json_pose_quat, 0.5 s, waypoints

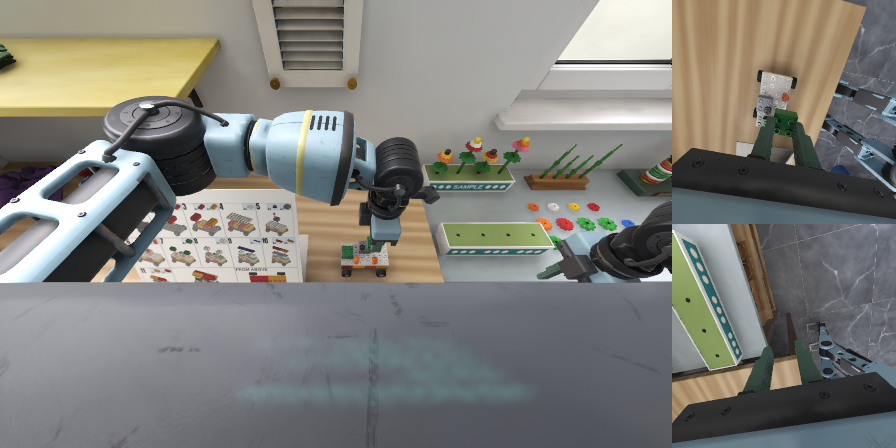R 262 -437 172, 0 1 -100, -100 -1 0, 30. L 364 -89 178, -2 1 -100, -100 3 2, 25. Base. Head 0 57. Camera 117 0 622, 55 0 -84, 0 -100 0
{"right": {"position": [0.262, -0.437, 0.172], "rotation": [0.002, -0.710, 0.704, 0.003], "gripper": 0.030}, "left": {"position": [0.364, -0.089, 0.178], "rotation": [0.005, 0.696, -0.718, -0.009], "gripper": 0.025}, "base": [0.000, 0.000, 0.000], "head": [0.001, 0.994]}

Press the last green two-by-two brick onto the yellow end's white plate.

{"right": {"position": [0.261, -0.437, 0.172], "rotation": [-0.001, -0.706, 0.708, 0.002]}, "left": {"position": [0.386, -0.126, 0.118], "rotation": [-0.004, 0.706, -0.708, -0.002], "gripper": 0.010}, "head": [0.002, 0.992]}
